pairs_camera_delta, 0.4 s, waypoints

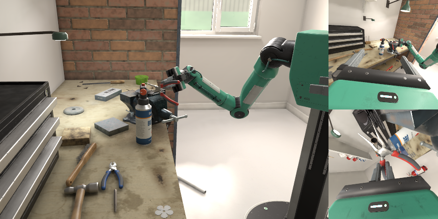R 4 -111 1220, -54 31 -78, 37 92 11, 15. L 390 -62 688, -79 -17 59, 62 -24 75, 110. Camera 557, 2 -93 -36

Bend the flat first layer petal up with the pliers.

R: position x=-20 y=-20 z=+8 rotation rx=-6.7 ry=+6.7 rz=-11.1 grip=-15 | L: position x=-4 y=-1 z=+2 rotation rx=-0.1 ry=+0.0 rz=-0.1
